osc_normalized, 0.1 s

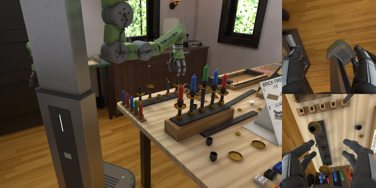R 477 -385 200, -1 -1 -100, -69 -73 1, 76, tips 19 -46 146, 18 46 147, -18 45 147, -18 -45 147. L 129 464 128, 0 0 -100, 70 -71 0, 126, tips 18 74 147, 18 -74 147, -18 -74 147, -18 74 147. Base. Camera -778 -719 599, 83 39 -40, 42 -91 -2

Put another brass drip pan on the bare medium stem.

[-0.013, -0.137, 0.093, 0.003, 0.000, -0.065, -0.21, 0.000, 0.000, 0.000, 0.000, 0.000, 0.000, 0.000, 0.000, 0.000, 0.000, 0.000, 0.000, 0.000, -0.002, 0.001, 0.000, 0.000, 0.000, -1.00, 0.000, 0.000, 0.000, 0.000, 0.000, 0.000, 0.000, 0.000, 0.000, 0.000, 0.000, 0.000, 0.000, 0.000, 0.000]
